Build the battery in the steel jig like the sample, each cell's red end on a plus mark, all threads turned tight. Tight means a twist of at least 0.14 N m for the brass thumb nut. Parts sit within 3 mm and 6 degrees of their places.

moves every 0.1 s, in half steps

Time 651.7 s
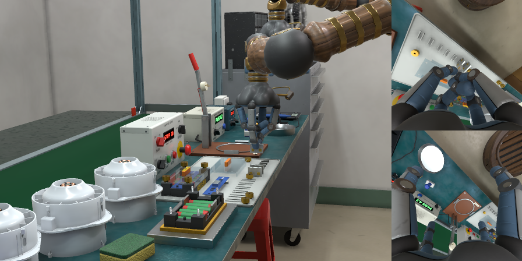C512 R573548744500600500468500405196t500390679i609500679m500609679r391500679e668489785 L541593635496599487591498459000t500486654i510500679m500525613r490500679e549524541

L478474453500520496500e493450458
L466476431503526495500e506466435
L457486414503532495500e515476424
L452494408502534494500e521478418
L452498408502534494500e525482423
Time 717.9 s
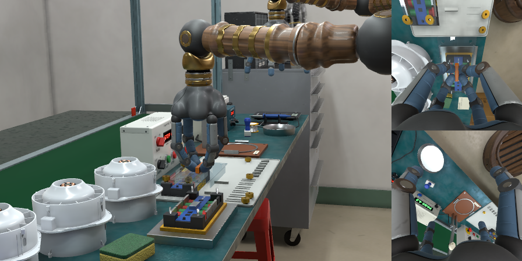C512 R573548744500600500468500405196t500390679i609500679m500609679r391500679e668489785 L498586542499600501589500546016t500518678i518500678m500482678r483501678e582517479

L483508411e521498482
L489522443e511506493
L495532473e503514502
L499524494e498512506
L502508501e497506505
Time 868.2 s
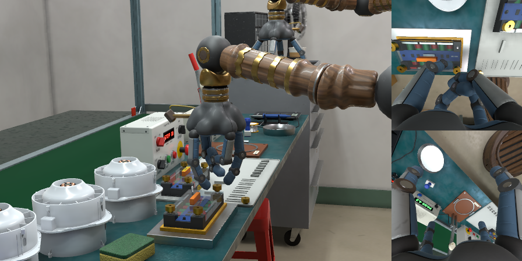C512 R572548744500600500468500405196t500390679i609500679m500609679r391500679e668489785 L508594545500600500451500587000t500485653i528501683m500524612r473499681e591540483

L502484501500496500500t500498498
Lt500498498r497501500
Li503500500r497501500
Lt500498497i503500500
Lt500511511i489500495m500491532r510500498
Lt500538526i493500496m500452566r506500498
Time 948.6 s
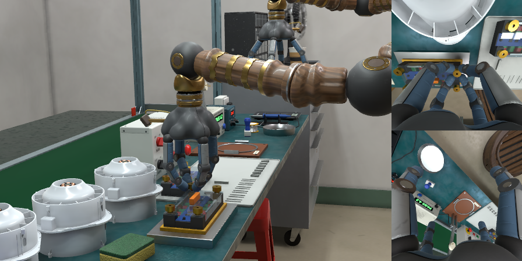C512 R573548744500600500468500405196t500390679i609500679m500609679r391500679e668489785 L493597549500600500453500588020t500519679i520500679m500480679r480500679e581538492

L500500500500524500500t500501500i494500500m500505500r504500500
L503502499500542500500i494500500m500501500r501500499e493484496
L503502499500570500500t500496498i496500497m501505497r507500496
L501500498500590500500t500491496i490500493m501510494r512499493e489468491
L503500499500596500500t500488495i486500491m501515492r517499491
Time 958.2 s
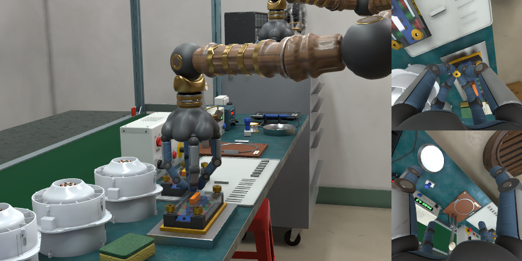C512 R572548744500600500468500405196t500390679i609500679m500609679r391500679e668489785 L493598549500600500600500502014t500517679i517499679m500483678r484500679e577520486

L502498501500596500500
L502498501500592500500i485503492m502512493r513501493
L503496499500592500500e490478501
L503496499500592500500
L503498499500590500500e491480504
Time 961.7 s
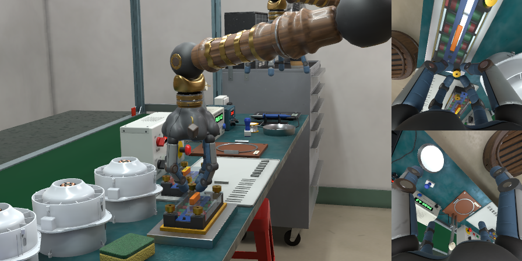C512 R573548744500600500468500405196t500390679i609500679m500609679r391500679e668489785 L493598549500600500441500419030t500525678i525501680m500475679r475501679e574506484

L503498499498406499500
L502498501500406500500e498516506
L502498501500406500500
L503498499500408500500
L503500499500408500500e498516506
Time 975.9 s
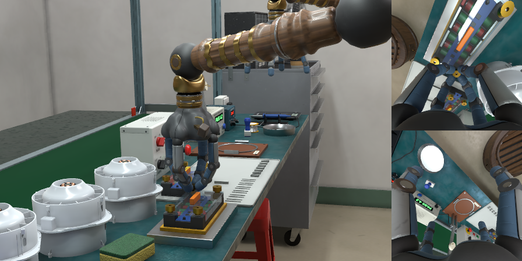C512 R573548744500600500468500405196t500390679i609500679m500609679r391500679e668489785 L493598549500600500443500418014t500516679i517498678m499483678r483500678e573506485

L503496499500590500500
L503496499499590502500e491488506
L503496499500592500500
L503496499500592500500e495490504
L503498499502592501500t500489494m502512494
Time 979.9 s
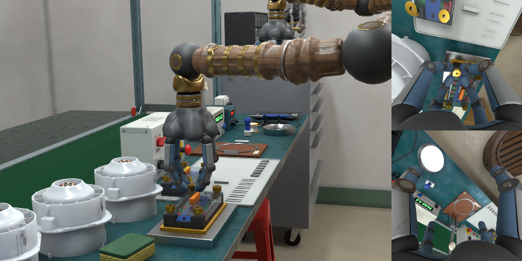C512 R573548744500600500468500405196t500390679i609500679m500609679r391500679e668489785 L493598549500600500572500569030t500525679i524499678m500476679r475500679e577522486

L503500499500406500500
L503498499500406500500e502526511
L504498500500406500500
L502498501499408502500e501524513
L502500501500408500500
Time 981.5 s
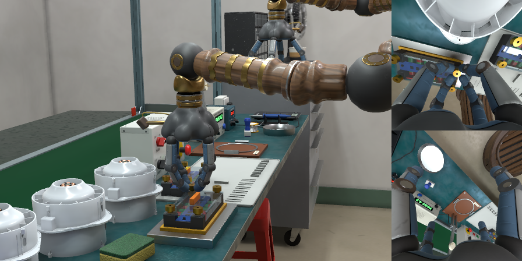C512 R573548744500600500468500405196t500390679i609500679m500609679r391500679e668489785 L493598549500600501433500575021t500520679i521500679m500480679r479500679e580536491

L503500499500520500500t500495500m500505500r506500500
L503498499499534502500t500501500i495500500m500501500r506500500
L503500499499562502500t500497498i496500498m500505497r505500497e490478494
L503500499500588500500t500493496i491501495m501510494r509499494
L500498500500594500500t500490495i487501492m501514492r513499492e487468494
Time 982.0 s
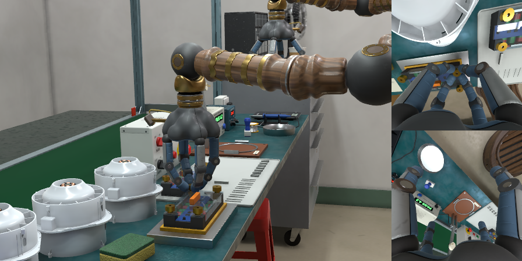C512 R573548744500600500468500405196t500390679i609500679m500609679r391500679e668489785 L494598549500600500476500597016t500518679i518499679m499483679r483501679e579532489

L500498500500594500500i487502492
L503496499500594500500e489470495
L503496499500594500500
L502496501500594500500i488503493r512498493e489474498
L502496501500594500500
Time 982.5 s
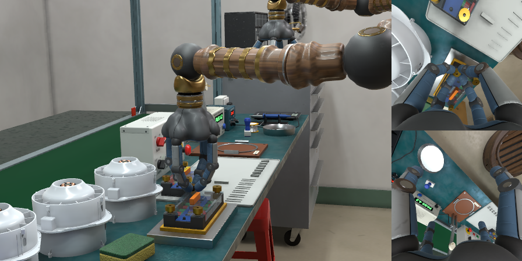C512 R573548744500600500468500405196t500390679i609500679m500609679r391500679e668489785 L493598549500600500555500584014t500518679i517499678m499484678r483501679e578524487

L502496501500594500500e488474500
L503496499500592500500
L503496499501592498500e490476501
L503496499501594498500
L503496499500594500500e489478502
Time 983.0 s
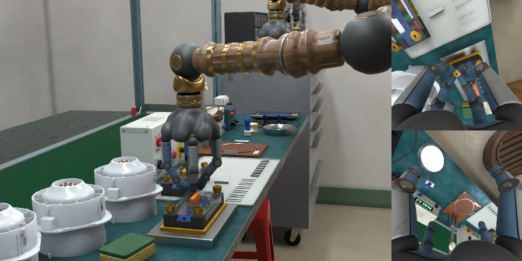C512 R572548744500600500468500405196t500390679i609500679m500609679r391500679e668489785 L493598549500600500600500508014t500517679i518499678m499483678r483501679e576517485

L503496499500594500500
L503496499500594500500i488504493m502512493e492480502
L503496499500594500500
L503496499500594500500e491480504
L503496499500592500500
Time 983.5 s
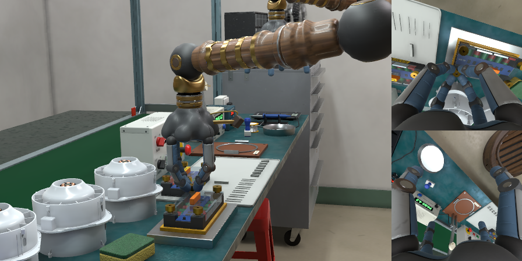C512 R573548744500600500468500405196t500390679i609500679m500609679r391500679e668489785 L493598549500600500567500426014t500517678i518500678m500483678r483500678e575511485

L503496499500592500500e490482505
L503496499500594500500
L503496499500584500500
L503496499502550501500
hold
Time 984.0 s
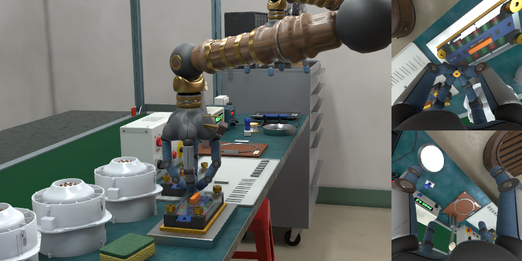C512 R572548744500600500468500405196t500390679i609500679m500609679r391500679e668489785 L493598549500600500489500401014t500517678i518500678m500483678r483500678e574509485

hold
L501496498500506500500e491492506
L501496498500540500500e492486505
L503496499499572502500
L503496499499554502500
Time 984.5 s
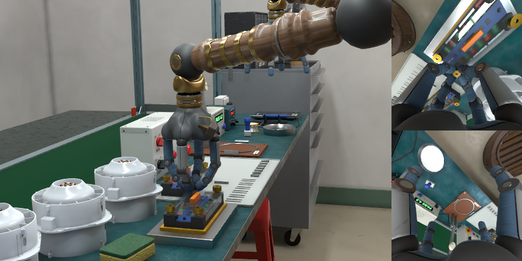C512 R573548744500600500468500405196t500390679i609500679m500609679r391500679e668489785 L493598549500600500460500409014t500517678i518500678m500483678r483500678e574506484

L501496498500520500500
hold
Lt500491495i488504493m503512494r512498493
L503498499500504500500
L503498499500536500500
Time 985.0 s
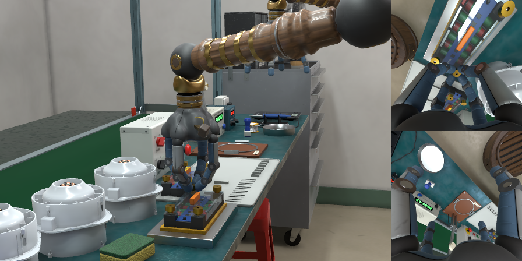C512 R573548744500600500468500405196t500390679i609500679m500609679r391500679e668489785 L493598549500600500451500413014t500517678i518500678m500483678r483500678e573506485

L503496499500570500500e491488506
L503496499499558502500
L501496498499524502500
hold
hold
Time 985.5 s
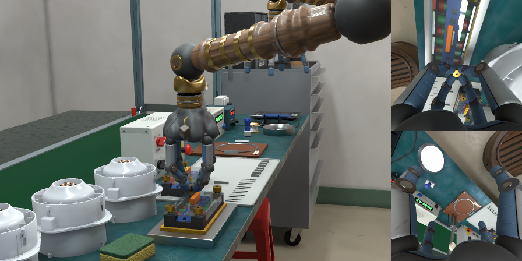C512 R573548744500600500468500405196t500390679i609500679m500609679r391500679e668489785 L493598549500600500422500437014t500517678i517500678m499483679r483501678e573505485

L503496499500540500500
L503496499500576500500e490492508
L501496498500556500500
L500496500500520500500i488505493m506512493r512495493
hold
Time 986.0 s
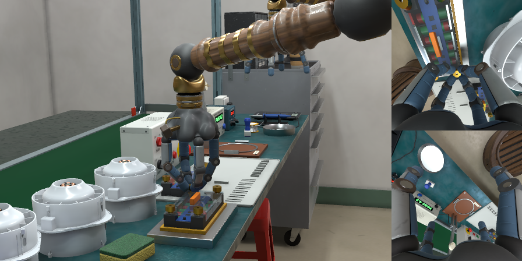C512 R573548744500600500468500405196t500390679i609500679m500609679r391500679e668489785 L493598549500600500405500470014t500517678i517499677m498483679r483502679e573503485

L503496499
L503496499500506500500
L502496501500538500500
L502496501499572502500e495490504
L503496499501560503500i488506493m508512493r512494493
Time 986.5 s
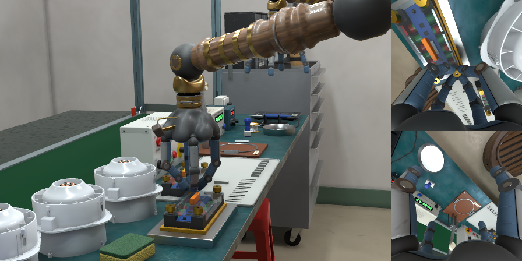C512 R572548744500600500468500405196t500390679i609500679m500609679r391500679e668489785 L493598549500600500401500489014t500517678i517499677m498483678r483502678e572502485

L503496499500524500500
Li488508493r512492493
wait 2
Li489508494m509513493
L502494501
hold
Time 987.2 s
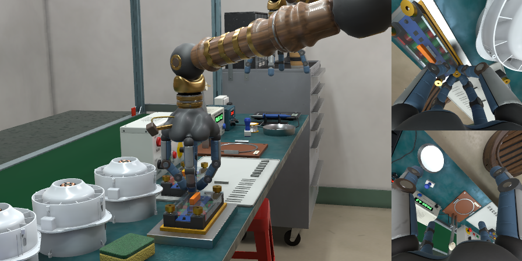C512 R572548744500600500468500405196t500390679i609500679m500609679r391500679e668489785 L493598549500600500400500507015t500517678i517499677m498483679r483502678e572502485

L503494499m509513493r512491493
hold
hold
L503494499500544500500
L503494499500580500500e495490504
L502496501500558500500
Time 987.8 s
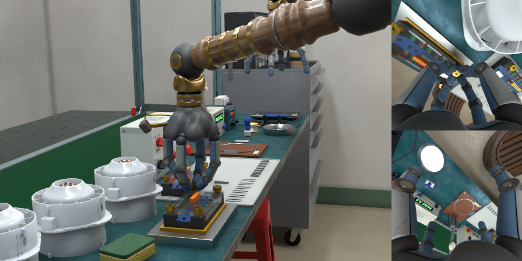C512 R573548744500600500468500405196t500390679i609500679m500609679r391500679e668489785 L493598549500600500407500537015t500517678i517505678m498482679r483498678e572501485

L501496498500522500500t499491495i489500494m509514492r511497494
Li491498495m502513493r511501494
hold
Lt500493496i492498496m499510494r509502495
L503496499500496500500t500497498i497499498m500504498r504500498
L503496499500490500500t500501500i500501500m501500500r500499500
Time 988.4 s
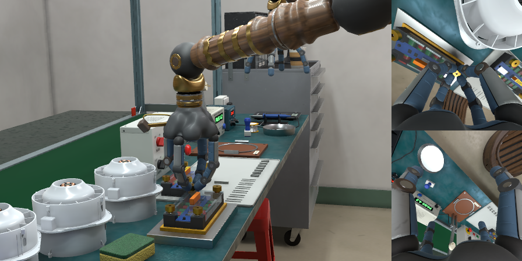C512 R573548744500600500468500405196t500390679i609500679m500609679r391500679e668489785 L493598549500600500411500545015t500517678i517504677m504483678r483496678e572501485

L503496499499460502500t500501500i501500500m501499500r499499500
L503496499499426502500t500501500i502500500m500498500r498500500e498506503
L503498499500410500500t500502500i503500500m500497500
L502498501500408500500t500504500i505499500m499494500r496501500e496512507
L500498500500408500500t500504500i505497501m498495500r495503500
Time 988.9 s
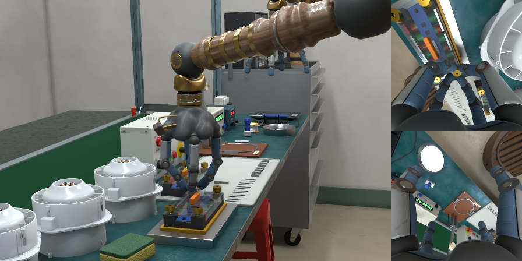C512 R573548744500600500468500405196t500390679i609500679m500609679r391500679e668489785 L493597549500600500402500479022t500521679i520505677m505479679r480495678e573503485

L502498501500408500500t500503500i504496501m497496500r495504500e496512507
L503500499500408500500t500502500m497498500
L503498499500410500500i502498501e501512503
L503498499500408500500m498499500
L502498501500408500500e496510507
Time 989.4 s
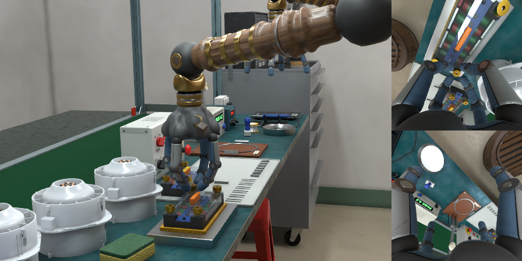C512 R573548744500600500468500405196t500390679i609500679m500609679r391500679e668489785 L493597549500600500455500411030t500525679i524501679m501475679r475499678e573506484

L502500501500408500500m499500500
L503498499500408500500
L503498499500410500500e500514504
L500498500500438500500
L502498501500474500500
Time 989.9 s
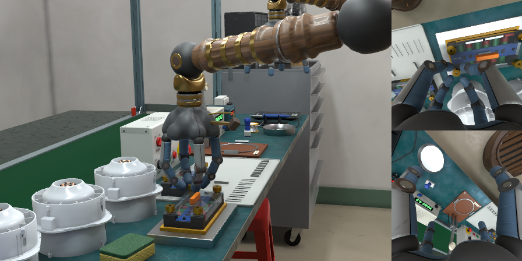C512 R573548744500600500468500405196t500390679i609500679m500609679r391500679e668489785 L493597549500600500530500405030t500525679i525500679m500475679r475499678e574509485

hold
L503498499
hold
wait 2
L502500501
hold
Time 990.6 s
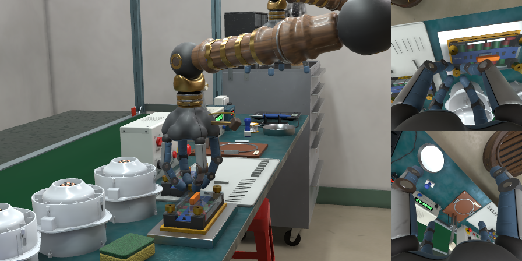C512 R573548744500600500468500405196t500390679i609500679m500609679r391500679e668489785 L493598549500600500535500406030t500525679i525501679m500475679r475499678e574509485

hold
L503498499500502500500t500499500i499499500
Lt500495500i495499500m500504500r504501500
L503498499500504500500i495500500
L502498501500510500500t500495500i494500500m500505500
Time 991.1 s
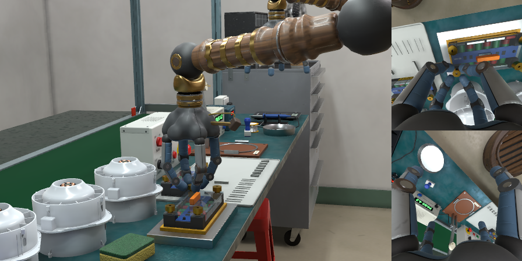C512 R573548744500600500468500405196t500390679i609500679m500609679r391500679e668489785 L494598549500600500533500406024t500521679i521500679m500478679r477500678e574509485

L502498501500520500500t500495500i494500500m500505500r504500500
L502498501500532500500t500495500i494500500m500505500r504500501
L503498499500548500500t500500499i497500500m500505500r504500501e495494504
L501498498502556501500i499500499m500501500r505500500
L500498500502536501500t500496498i494501497m501505497r504500497
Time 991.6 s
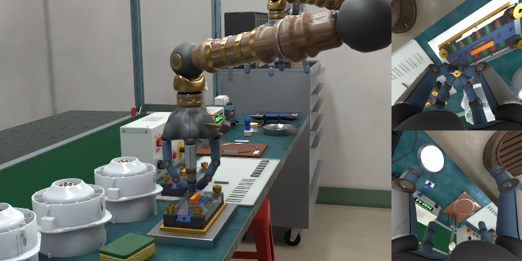C512 R573548744500600500468500405196t500390679i609500679m500609679r391500679e668489785 L493598549500600501494501400018t500519679i518499680m499482680r482501680e574508484

L501498498499512502500t500491497i488501494m501509495r508499495
L503498499t500488495i483502491m501514492r512498492
Lm502514492r513498493
L502498501500506500500i485503492
L502498501500540500500i485504492e491490506
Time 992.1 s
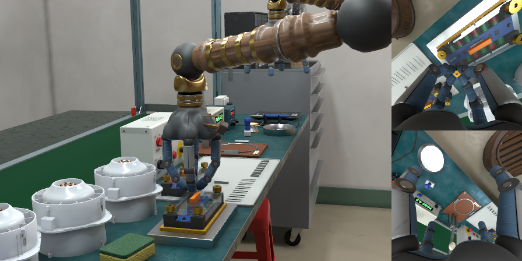C512 R573548744500600500468500405196t500390679i609500679m500609679r391500679e668489785 L494598549500600500486500401014t500517679i516498679m498483679r482501679e574508484

L502498501500572500500m503514492
L500498500500556500500
Li485508492m508514493r513494493
hold
Li484511491m509514492r512492493
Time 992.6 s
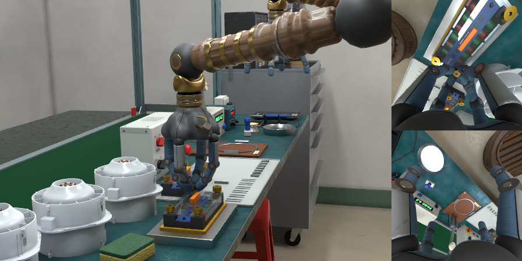C512 R573548744500600500468500405196t500390679i609500679m500609679r391500679e668489785 L493598549500600500456500410015t500517679i517495680m496482679r483504679e573506485

L503498499500506500500
L503498499500538500500i484512491m509514492r512491493e495492504
L502498501500572500500
L502498501502558501500
L502498501502524501500i485505491r512495493
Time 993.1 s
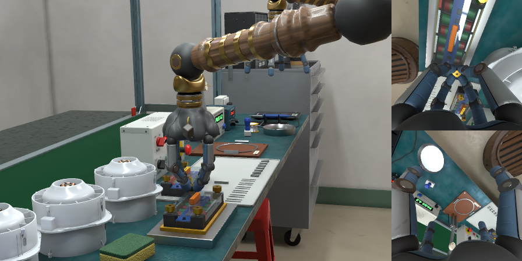C512 R573548744500600500468500405196t500390679i609500679m500609679r391500679e668489785 L494598549500600500426500433014t500517679i516501680m500483679r482500678e573505485

hold
hold
L502498501499542502500e491490506
L502496501499578502500
L502498501500558500500
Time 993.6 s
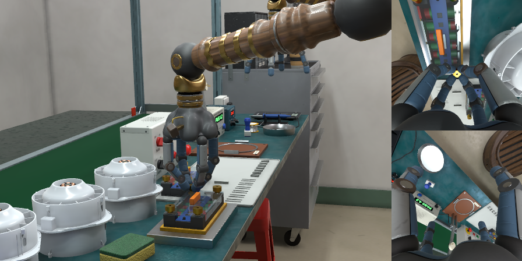C512 R572548744500600500468500405196t500390679i609500679m500609679r391500679e668489785 L493598549500600500407500462015t500517679i516500679m497482679r482502678e573503485

L502498501
Li485502491m509515492r512492493
L504498500500502500500i485499492r511492494
hold
Lt500493497i488498494m504512494r509496496
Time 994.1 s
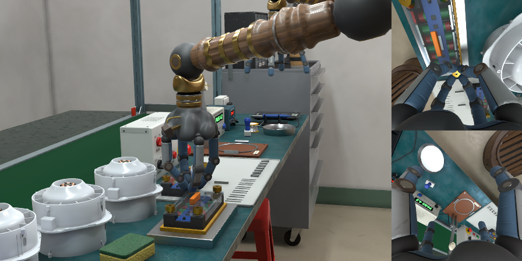C512 R573548744500600500468500405196t500390679i609500679m500609679r391500679e668489785 L493598549500600500406500466015t500516679i516504679m497481679r483502678e572503485

Lt500497499i495500498m503505498r503498499
Lt500501500i500501500m500499500r499500500
Li501500500
Lt500502499i502500499m501498499r498499499
L503498499t500502499i502500499m501498499r498499499
